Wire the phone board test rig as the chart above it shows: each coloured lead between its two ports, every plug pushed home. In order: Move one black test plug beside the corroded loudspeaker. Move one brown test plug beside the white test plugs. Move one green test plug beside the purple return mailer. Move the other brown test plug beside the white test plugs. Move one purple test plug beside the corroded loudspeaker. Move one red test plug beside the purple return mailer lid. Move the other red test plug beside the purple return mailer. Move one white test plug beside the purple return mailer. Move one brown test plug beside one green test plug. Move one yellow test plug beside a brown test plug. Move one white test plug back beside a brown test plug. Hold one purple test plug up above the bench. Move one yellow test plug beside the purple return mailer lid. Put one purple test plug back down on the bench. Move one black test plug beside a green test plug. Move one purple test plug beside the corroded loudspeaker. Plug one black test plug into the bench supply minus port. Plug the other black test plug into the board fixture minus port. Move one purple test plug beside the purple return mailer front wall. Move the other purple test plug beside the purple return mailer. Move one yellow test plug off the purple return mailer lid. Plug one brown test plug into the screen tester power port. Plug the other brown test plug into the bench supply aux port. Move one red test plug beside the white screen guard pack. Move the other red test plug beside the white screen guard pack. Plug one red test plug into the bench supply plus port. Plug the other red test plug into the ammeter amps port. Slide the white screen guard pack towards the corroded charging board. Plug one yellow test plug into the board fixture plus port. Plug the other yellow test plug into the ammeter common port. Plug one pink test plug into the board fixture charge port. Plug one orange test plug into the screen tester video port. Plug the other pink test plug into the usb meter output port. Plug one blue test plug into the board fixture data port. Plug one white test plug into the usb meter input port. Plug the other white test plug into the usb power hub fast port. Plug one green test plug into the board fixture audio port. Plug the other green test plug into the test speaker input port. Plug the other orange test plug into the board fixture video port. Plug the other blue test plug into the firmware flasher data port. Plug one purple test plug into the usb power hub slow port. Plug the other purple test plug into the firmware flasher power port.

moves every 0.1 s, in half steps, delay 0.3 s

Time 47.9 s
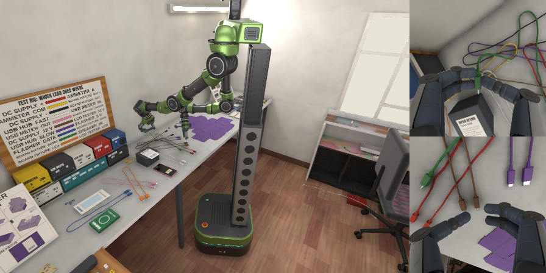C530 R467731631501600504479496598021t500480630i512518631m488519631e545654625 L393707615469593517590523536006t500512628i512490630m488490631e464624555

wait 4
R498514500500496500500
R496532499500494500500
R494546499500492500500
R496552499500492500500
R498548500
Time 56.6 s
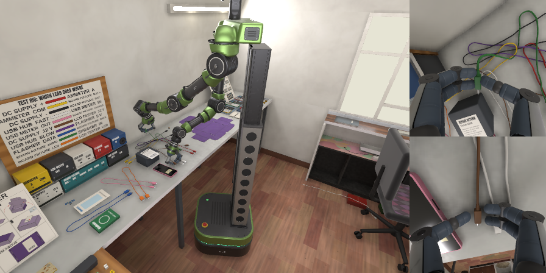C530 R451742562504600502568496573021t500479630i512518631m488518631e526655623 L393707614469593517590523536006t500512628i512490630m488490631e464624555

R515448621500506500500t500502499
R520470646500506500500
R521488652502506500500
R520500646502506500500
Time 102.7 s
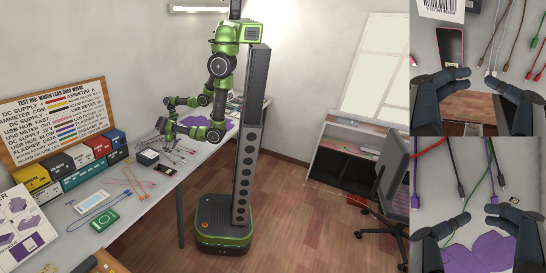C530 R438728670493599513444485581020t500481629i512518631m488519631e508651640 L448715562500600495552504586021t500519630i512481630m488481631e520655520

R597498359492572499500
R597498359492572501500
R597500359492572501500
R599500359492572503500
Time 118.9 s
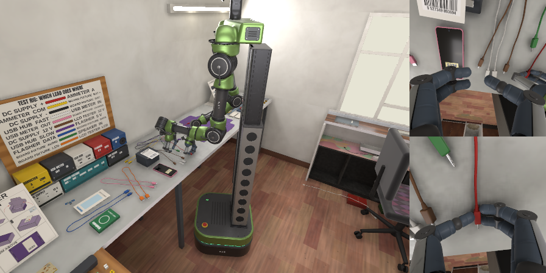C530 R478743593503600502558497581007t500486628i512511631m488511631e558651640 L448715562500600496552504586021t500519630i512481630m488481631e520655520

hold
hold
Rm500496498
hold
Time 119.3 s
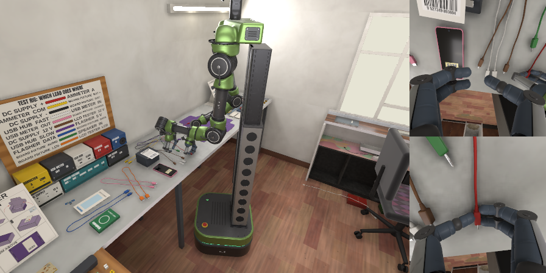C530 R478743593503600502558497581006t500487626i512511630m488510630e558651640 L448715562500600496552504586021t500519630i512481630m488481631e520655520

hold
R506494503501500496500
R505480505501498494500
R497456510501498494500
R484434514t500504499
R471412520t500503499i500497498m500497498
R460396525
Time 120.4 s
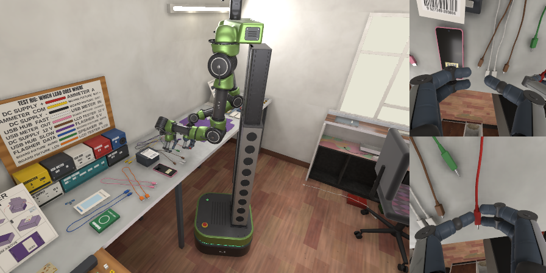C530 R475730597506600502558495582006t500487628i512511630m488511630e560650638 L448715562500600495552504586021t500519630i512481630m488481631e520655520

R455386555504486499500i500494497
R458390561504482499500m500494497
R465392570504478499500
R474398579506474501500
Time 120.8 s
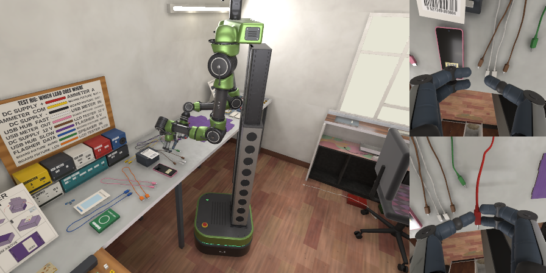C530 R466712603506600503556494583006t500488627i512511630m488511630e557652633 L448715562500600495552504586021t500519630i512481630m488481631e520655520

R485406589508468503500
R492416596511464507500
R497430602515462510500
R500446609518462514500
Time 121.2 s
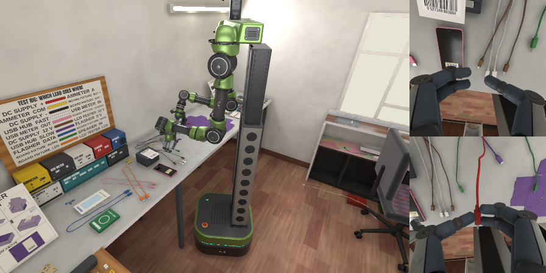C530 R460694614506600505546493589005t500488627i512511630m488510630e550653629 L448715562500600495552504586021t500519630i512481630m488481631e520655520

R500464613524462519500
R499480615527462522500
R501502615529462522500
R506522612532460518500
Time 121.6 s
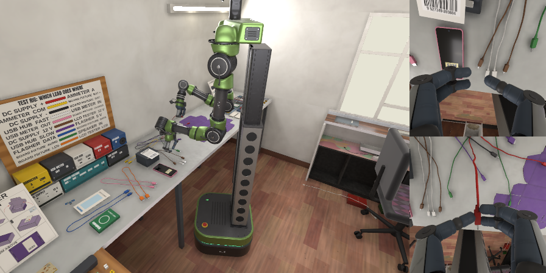C530 R459682630498599512528489595005t500488627i512511630m488510630e544654626 L448715562500600495552504586021t500519630i512481630m488481631e520655520

R517548605533456510500
R530568597532454502500
R546586583527452493500
R556598570520454486500
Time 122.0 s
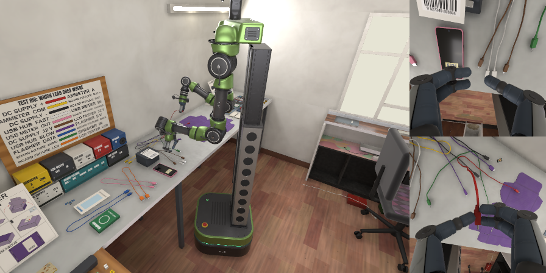C530 R458681649483595525509477597005t500488627i512511630m488510630e545654624 L448715562500600495552504586021t500519630i512481630m488481631e520655520

R563606561514458482500
R568610553507462479500
R568610551501468478500
R567610547495472477500
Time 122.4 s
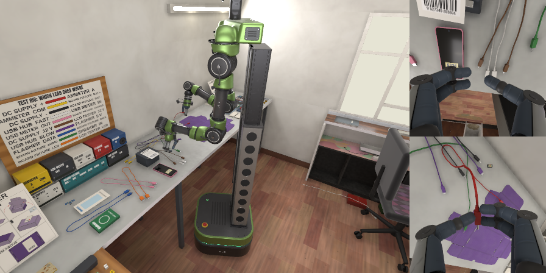C530 R463692664476591533485462591005t500488627i512511630m488510630e547653620 L448715562500600495552504586021t500519630i512481630m488481631e520655520

R565610543491480477500
R566610539487486478500
R562608534486490480500
R557606529488494484500
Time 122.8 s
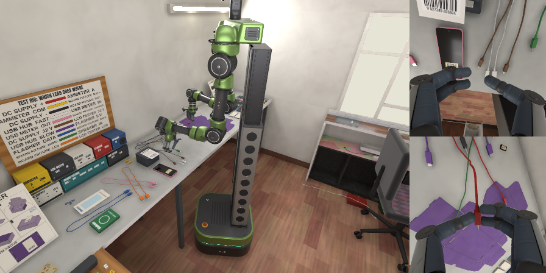C530 R474710673480593530463464586005t500488627i512511630m488510630e546653617 L448715562500600496552504586021t500519630i512481630m488481631e520655520

R547596524491496489500
R538584519493500493500
R525566513
R515550510
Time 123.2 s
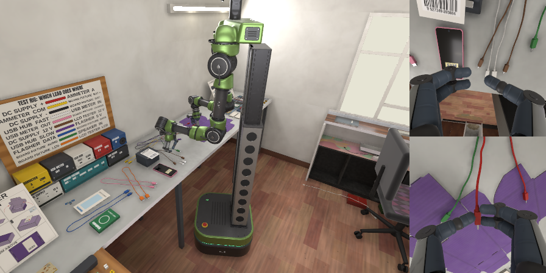C530 R484728679489597522453475585005t500488627i512511630m488510630e540654620 L448715562500600495552504586021t500519630i512481630m488481631e520655520

R507530505
Rt500504499i500496498m500497499
R502504500
Rt500504499i500495497m500496498
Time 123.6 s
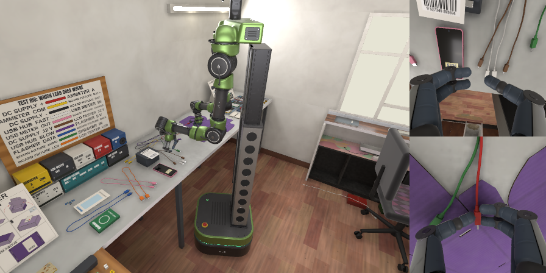C530 R489741682491598519452479585005t500488627i512511630m488510630e537655623 L448715562500600495552504586021t500519630i512481630m488481631e520655520

Ri500494497m500494497
Rt500505498i500493496
hold
hold
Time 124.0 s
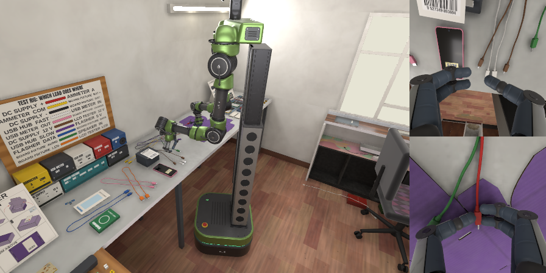C530 R489742682491598519452479585005t500489627i512512631m488511631e536655624 L448715562500600496552504586021t500519630i512481630m488481631e520655520

R502502500500498500500t500502499i500496498m500497498 L486496498
Rt500500501i500500501m500499500 L466494496502500500500
R502498500t500498500i500502500m500501500 L435490492504500501500
R502492498t500497500i500503500m500503500 L413488489
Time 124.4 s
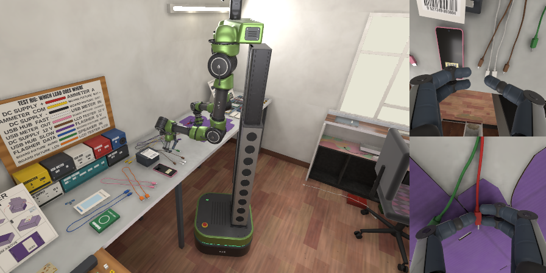C530 R489742682492598519452479585005t500489626i512512630m488511631e536655624 L448715562500600495552504586021t500519630i512481630m488481631e520655520

R501476496502506498500t500496500i500503499m500504499 L399484485506500501500
R497458492504510497500t500494501i500505499m500507499 L397484485
R487436476506516499500t500495502i500504500m500505500 L413486485504500501500
R480426453504518501500m500503500 L435488488504500501500
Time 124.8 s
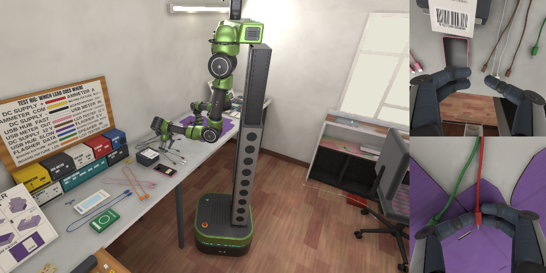C530 R489742682491598519452480585009t500487627i512514631m488513631e536655624 L439714561500600497552503586021t500519630i512481630m488481631e513654522

R476432416500522500500t500498502 L463492491502500500500
R477450382494524499500
R478470354490526499500
R478486340490530499500 L500498500
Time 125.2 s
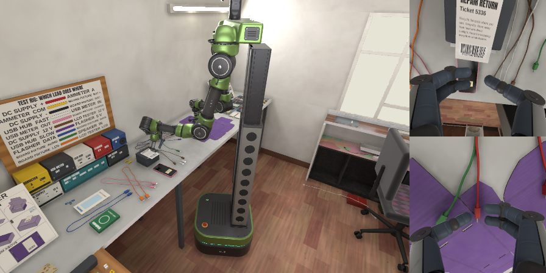C530 R487734679494597522458478588019t500482628i512518631m488518631e540654620 L424712559500600500552500586021t500519630i512481630m488481631e499652524

R473494333490534499500
R467498332490536499500
R465500330492540499500 L502500500
R470500329492542499500
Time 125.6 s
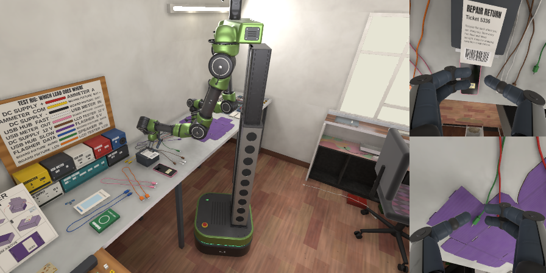C530 R483727659498598520470481594020t500481629i512518631m488518631e550653617 L422711559500600500552500586021t500519630i512481630m488481631e497651524

R472500327492546501500
R474500327492546503500
R474500327492546503500
R472500327489546505500
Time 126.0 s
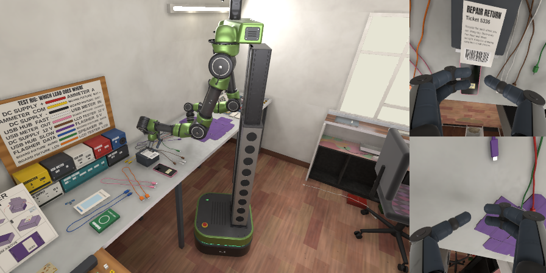C530 R478727635503598517488483598020t500480629i512518631m488518631e557652624 L422711559500600500552500586021t500519630i512481630m488481631e497651524

R470500329487544506500
R469500333485542506500
R470502343485538506500
R472504357485534506500
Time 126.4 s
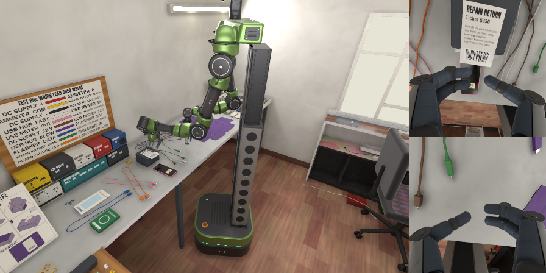C530 R473727604506599513516486598020t500480629i512518631m488518631e555652634 L422711559500600500552500586021t500519630i512481630m488481631e497651524

R480514387489526507500
R488522418493518505500
R496520453498510504500
hold
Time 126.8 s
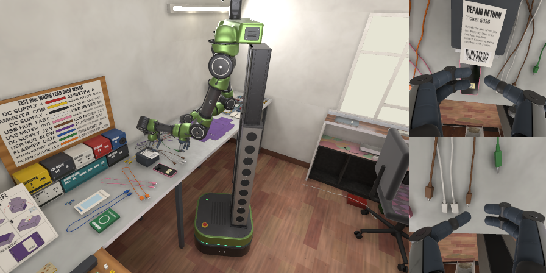C530 R468728579506600506537493592020t500480629i512518631m488518631e544654635 L422711559500600500552500586021t500519630i512481630m488481631e497651524

R501504492
hold
hold
hold
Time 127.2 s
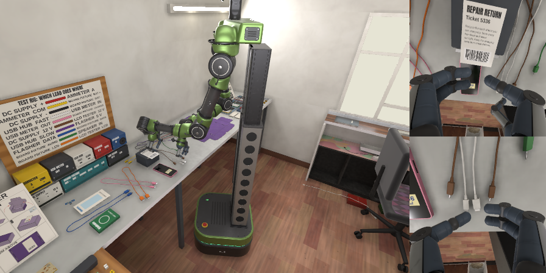C530 R466731568504600503545495589020t500480629i512518631m488518631e539655633 L422711559500600500552500586021t500519630i512481630m488481631e497651524

hold
R502498500
hold
L504498501
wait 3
R516512498500510500500t500498500i500502500m500502500
R533524496500518500500
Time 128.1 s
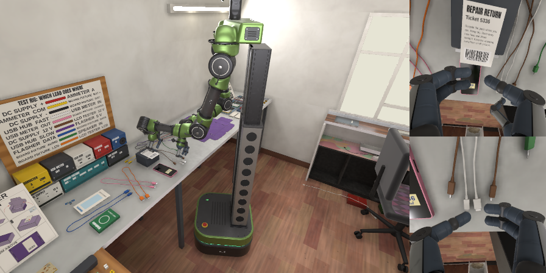C530 R466731568504600503545496589020t500480629i512518631m488518631e539655633 L422711559500600500552500586021t500519630i512481630m488481631e497651524

R543540493500522500500
R541546493500520502500
R529550496500514502500
R514546500
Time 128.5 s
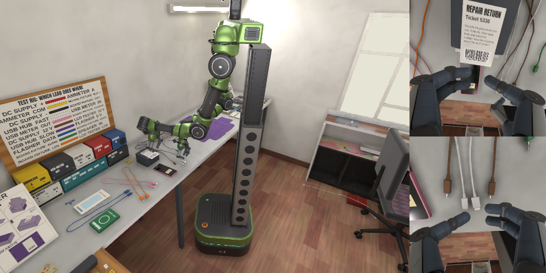C530 R469733568504600503550496586023t500479629i512520631m488520631e540655634 L422711559500600500552500586021t500519630i512481630m488481631e497651524

R499536504
R487522506
R479510509
R476502511
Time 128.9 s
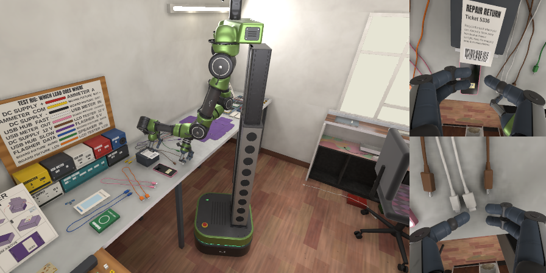C530 R473741567504600503556496582024t500479629i512520631m488520631e540654636 L422711559500600500552500586021t500519630i512481630m488481631e497651524

R476500513
R478502513t500499501
R487508508
R498512502
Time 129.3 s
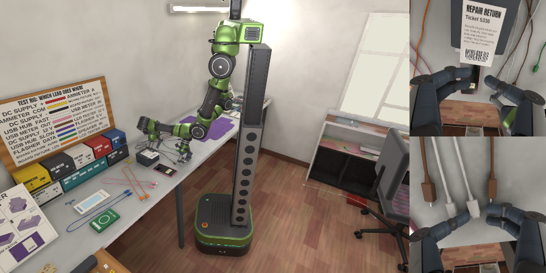C530 R470743568504600502557496582024t500479629i512520631m488520631e539655634 L422711559500600500552500586021t500519630i512481630m488481631e497651524

R504512501
R506512501
Rt500496503
hold
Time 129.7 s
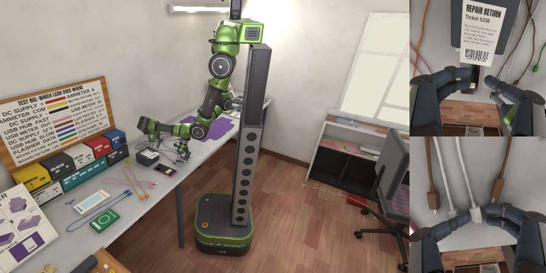C530 R467743569503600502557497582022t500480628i512520631m488520631e538655633 L422711559500600500552500586021t500519630i512481630m488481631e497651524

Rt500495504
hold
Rt500502503i500495500m500495500
Rt500502502
Rt500503502i500495500m500495500
Rt500503502i500495500m500495500
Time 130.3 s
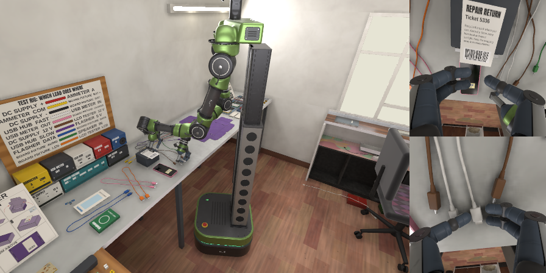C530 R467743569503600502557497582022t500481627i512520631m488520631e538655633 L422711559500600500552500586021t500519630i512481630m488481631e497651524

Rt500501502i500495500m500499500
Rt500497502i500498500 L502498500
Rt500501500i500498499m500497498
Rt500504498i500497497m500495497
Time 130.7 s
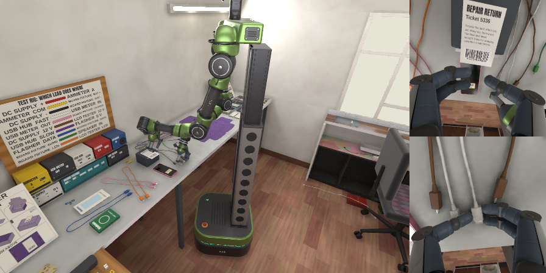C530 R467743569502600501557497582014t500484628i512515631m488515631e538655633 L422711559500600500552500586021t500519630i512481630m488481631e497651524

Rt500507497i500495497m500493497
hold
Ri500496498m500495498
hold
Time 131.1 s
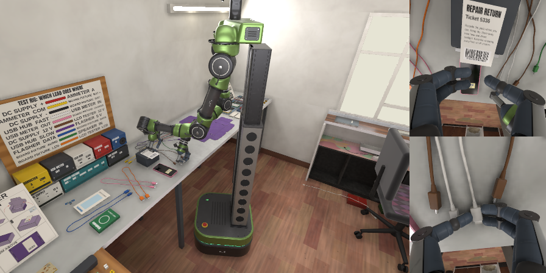C530 R467743569503600502557497582013t500484627i512513630m488514630e538655633 L422711559500600500552500586021t500519630i512481630m488481631e497651524

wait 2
R505496505502500496500
R505482505503500494500
R496460503
R480438499501498496500
R466416500
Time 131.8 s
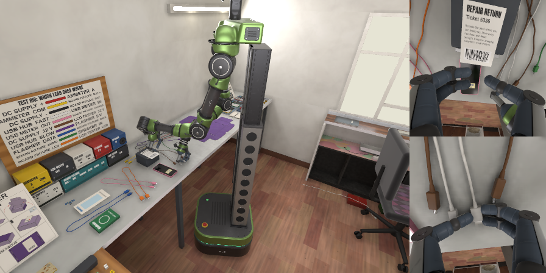C530 R467743569504600503557496582012t500484627i512513630m488514630e538655633 L422711559500600500552500586021t500519630i512481630m488481631e497651524

R453400502498498500500t500505498i500497499
R448390511500496502500t500504499m500496498
R447386519500492502500
R450384530500488500500t500505498i500496498
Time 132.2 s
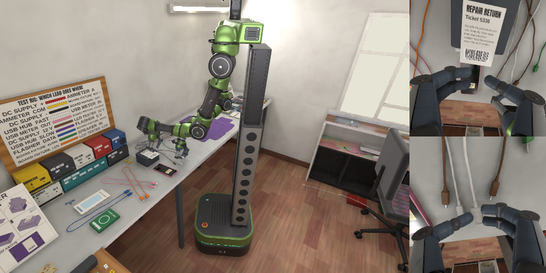C530 R464733570506600503556494583012t500484627i512513630m488514630e538655632 L422711559500600500552500586021t500519630i512481630m488481631e497651524

R453386538502484500500t500506497m500495498
R459388549502478500500t500507497i500495498
R466394560504474501500m500494498
R478406576504470499500
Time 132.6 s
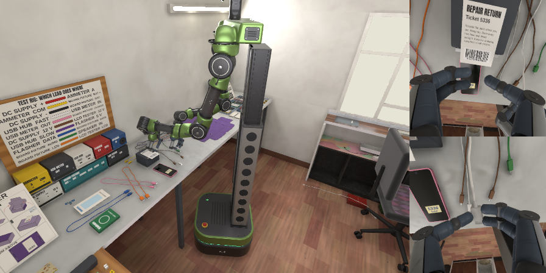C530 R455715573505600502552495585012t500484628i512513630m488514630e536655631 L422711559500600500552500586021t500519630i512481630m488481631e497651524

R490420590504466499500
R503434603504464497500
R511448614506462497500
R515462621506460499500
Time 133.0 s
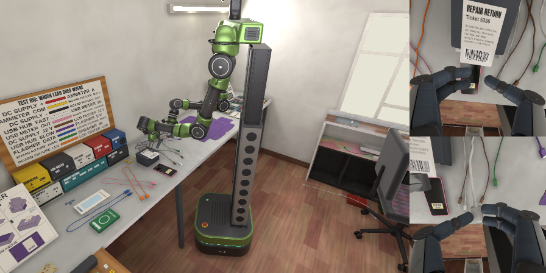C530 R450698583504600504539494592012t500485628i512513630m488514631e534655629 L422711559500600500552500586021t500519630i512481630m488481631e497651524

R516474625506460501500
R512486627506460503500
R508498626507462505500
R502510623509464509500
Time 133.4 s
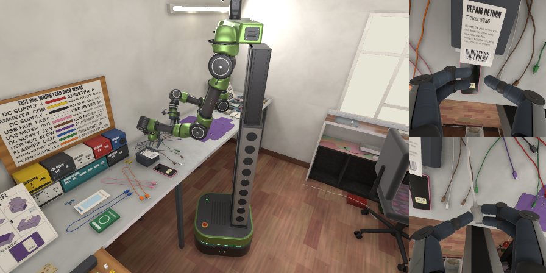C530 R451690601503600508519492598012t500485628i512513630m488514631e534655629 L422711559500600500552500586021t500519630i512481630m488481631e497651524

R501522619511466511500
R502540609512466514500
R507558600513466512500
R520578583511464507500
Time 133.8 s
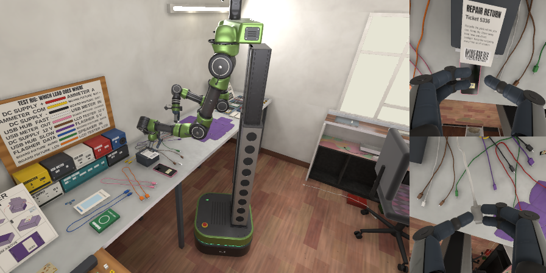C530 R451689622497599511498489599012t500485628i512513630m488514631e536655628 L422711559500600500552500586021t500519630i512481630m488481631e497651524

R535594569510464501500
R549604555507464495500
R557608546505464491500
R559610540502470488500
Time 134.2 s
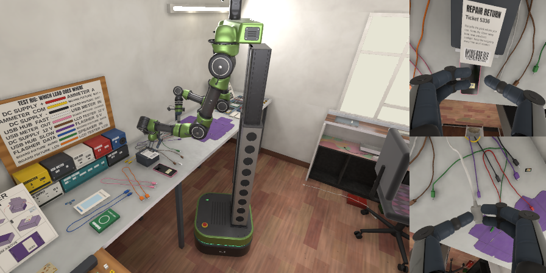C530 R452699638489598515480483596012t500485628i512513630m488514631e538655627 L422711559500600500552500586021t500519630i512481630m488481631e497651524

R558612534500474488500
R557614529497482490500
R553612527497488490500t500507496
R546602522499492494500
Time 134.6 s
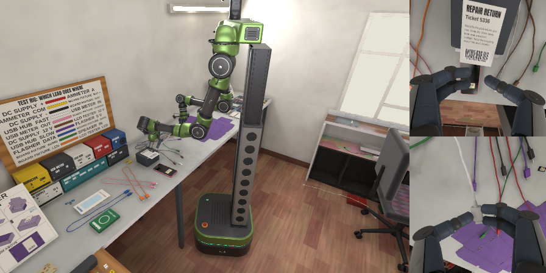C530 R461717646491598515461482590012t500485628i512513630m488514631e541655626 L422711559500600500552500586021t500519630i512481630m488481631e497651524

R536588519501496496500
R525570511
R513552508
R506532503
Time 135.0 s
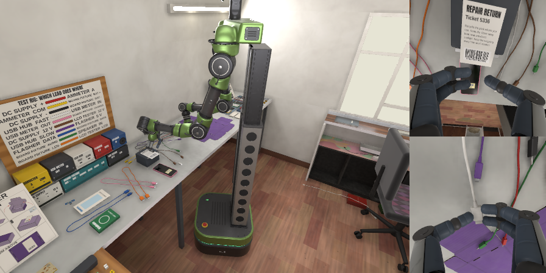C530 R469735650495599513454486588011t500485628i512513630m488514631e540655625 L422711559500600500552500586021t500519630i512481630m488481631e497651524

Rt500506497i500496498m500495498
Rt500504498i500497499m500496498
Rt500505498i500496498m500495497
Ri500495498m500493497
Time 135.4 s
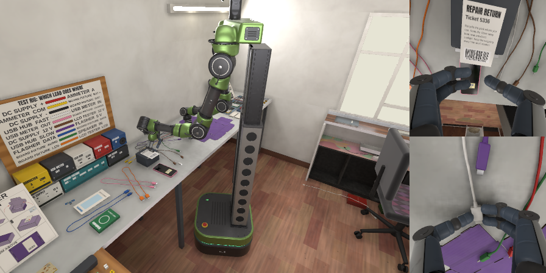C530 R471743651495599513453486587011t500485627i512513630m488514631e539655625 L422711559500600500552500586021t500519630i512481630m488481631e497651524

Rt500506498i500494497
hold
hold
R502500500500500500500t500503499i500497498m500496498 L516506502500504500500t500501500
Rt500499500i500499500m500499500 L532516502500506500500
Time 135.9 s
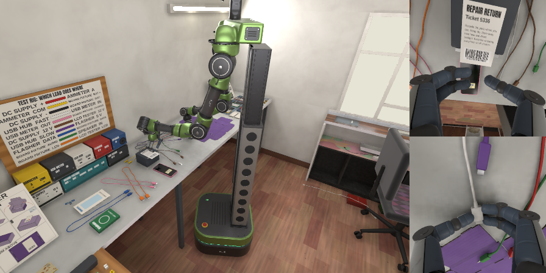C530 R471743651495599513453486587011t500486627i512514631m488515631e539655625 L422711559500600500552500586021t500519630i512481630m488481631e497651524

Rt500498500i500502500m500501500 L558530505498512500500
R502496500t500497500i500503500m500503500 L578542508496518501500
R502486498t500496501i500504500m500504500 L597552511496522501500
R502470498t500494501i500506499m500506499 L610560510496526501500
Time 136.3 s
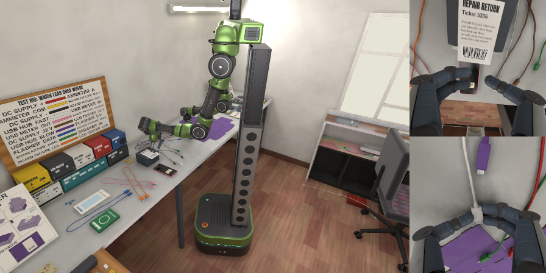C530 R471743651495599513453486587013t500485627i512514631m488516632e539655625 L425713559500600500553500585022t500520630i512481630m488481631e498651524

R506448503500508500500t500495502i500505500m500504499 L610562510496526501500
R511428507498518500500 L598560509496524499500
R522416515496538499500 L572552507498516500500
R529412524494554497500t500499501 L546544504498510500500
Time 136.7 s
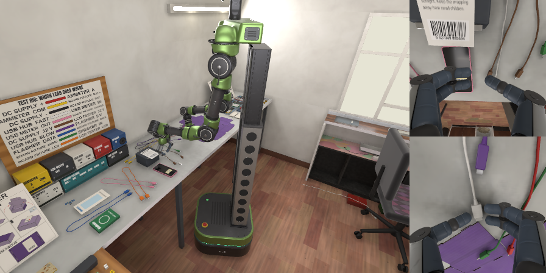C530 R471740651495599513453486587022t500480627i512519631m488520631e540655625 L440721561499600497563503577022t500520630i512481630m488481631e509654523

R537420529492568497500 L524528501
R542430534492576497500 L512514500
R544440536492582499500
R546446534492580501500
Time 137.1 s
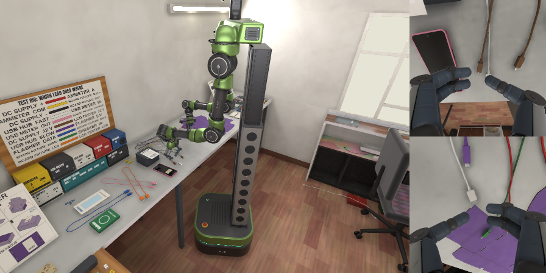C530 R474729653497599512468488594026t500478629i512521631m488522631e544654622 L450729562499600496570504571022t500520630i512481630m488481631e517655521

R542452532494574501500
R537458527494564501500
R527468522496550501500
R520476515498536500500
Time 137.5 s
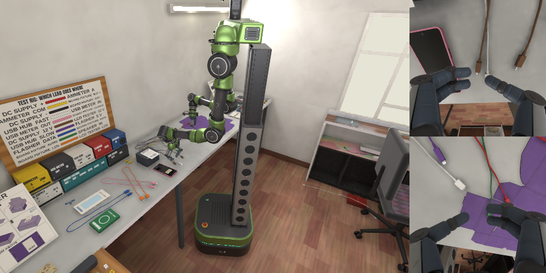C530 R481718660503600506517493598027t500478629i512522631m488522631e546653616 L452731562499600496571504571022t500520630i512481630m488481631e518655520

R513486508498520500500
R508492503500510500500
hold
hold
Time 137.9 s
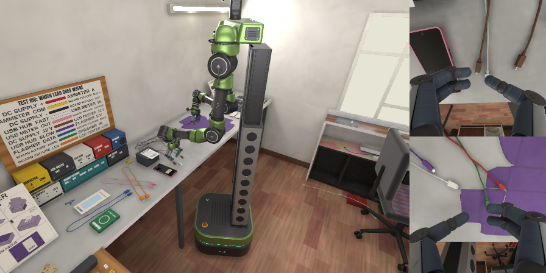C530 R486712663504600503543496590027t500478629i512522631m488522631e547652612 L452731562499600496571504571022t500520630i512481630m488481631e518655520

hold
L500516498500504500500t500499500
L498532498500508500500
L496548498500510500500
L496552498500508500500
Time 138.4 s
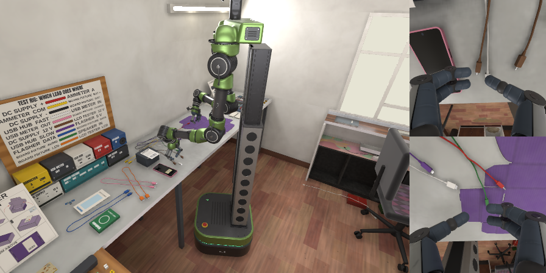C530 R486712663504600503546496589027t500478629i512522631m488522631e547652611 L452731562499600496571504571022t500520630i512481630m488481631e518655520

L498548498500506500500
L500540498
L502534498
L502526500
